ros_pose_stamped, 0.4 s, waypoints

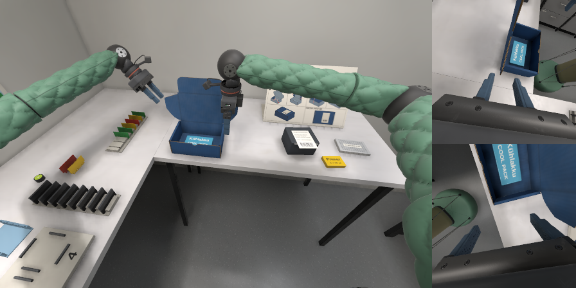R 693 -128 983, 1 0 -100, 96 -28 1, 108. L 897 152 992, -19 -59 -78, -97 25 4, 40. Base. Head -7 42. Camera 148 -10 1386, 73 -9 -68, -13 -99 0
right_pose: {position: {x: 0.6930, y: -0.1280, z: 0.9832}, orientation: {x: 0.801, y: 0.598, z: 0.004, w: 0.003}}
right_gripper: {position: 0.1077}
left_pose: {position: {x: 0.8972, y: 0.1518, z: 0.9924}, orientation: {x: 0.584, y: -0.742, z: 0.185, w: 0.272}}
left_gripper: {position: 0.0402}
base: {forward: 0.0000, left: 0.0000, turn_left: 0.000}
head: {pan: -0.128, tilt: 0.740}

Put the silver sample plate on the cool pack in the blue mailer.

right_pose: {position: {x: 0.6846, y: -0.2780, z: 0.9612}, orientation: {x: 0.804, y: 0.595, z: 0.001, w: 0.000}}
left_pose: {position: {x: 0.8971, y: 0.1504, z: 0.9929}, orientation: {x: 0.584, y: -0.742, z: 0.184, w: 0.272}}
head: {pan: -0.127, tilt: 0.739}
